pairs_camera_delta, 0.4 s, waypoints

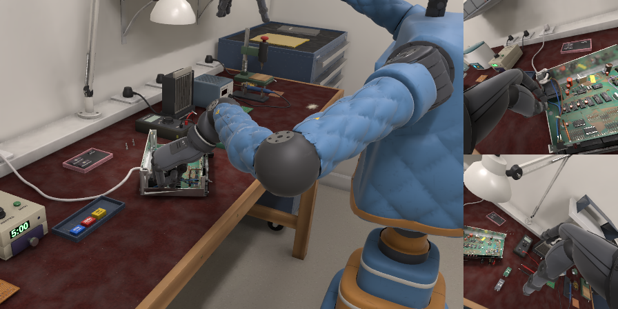R 29 -348 1152, -6 90 42, -90 -23 36, 96, tips 17 -13 122, 29 106 124, 6 107 125, -18 107 121. L -141 64 1039, -12 77 63, 97 -5 25, 0, tips 17 -39 124, 24 -54 125, 6 -44 68, -13 -42 61. Camera 546, 7 -90 -42

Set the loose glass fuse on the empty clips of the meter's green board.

R: position x=-1 y=+0 z=+0 | L: position x=+0 y=+1 z=+1 rotation rx=-0.2 ry=+0.0 rz=+0.1 grip=+4 thumb thumb_x=+0 thumb_y=+7 thumb_z=+0 index index_x=+1 index_y=-7 index_z=+0 middle middle_x=+0 middle_y=+0 middle_z=+6 ring ring_x=+0 ring_y=+2 ring_z=+6
